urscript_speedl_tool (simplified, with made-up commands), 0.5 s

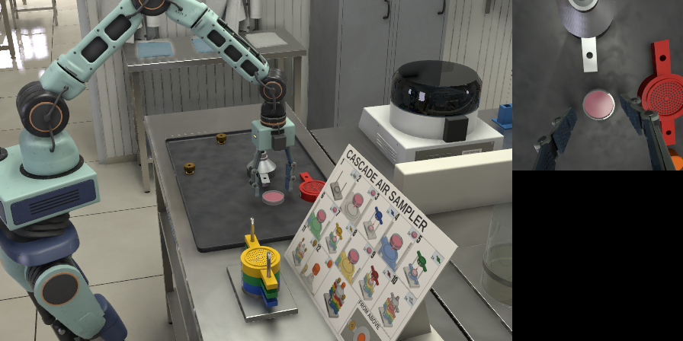R 31 866 1546, -1 100 0, 94 1 34, 78. Base. Camera 910, -1 47 88, 100 1 0

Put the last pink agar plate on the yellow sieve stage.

speedl(in_tool([0.000, 0.001, 0.024, 0.00, 0.00, 0.00]), a=5)
rq_move(111)
set_base([0.000, 0.000, 0.000])
